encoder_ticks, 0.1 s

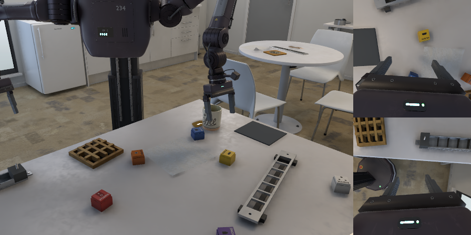R joints 104 93 -114 116 -64 5 -120, 407 -363 167, 21 27 -94, 79 -62 0, 70. L joints -15 128 -24 130 -32 -9 -14, 347 425 148, 21 15 -97, 59 -81 1, 110. Torso joints 736. Base. Camera 1438 237 640, -91 1 -42, 1 100 1
3231,3112,754,3366,1321,2105,685,70,1875,3501,1771,3529,1684,1943,1887,110,736,0,0,2048

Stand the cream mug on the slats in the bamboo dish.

3233,3127,757,3376,1317,2103,679,70,1890,3507,1755,3543,1690,1937,1887,110,736,-21,-15,2082
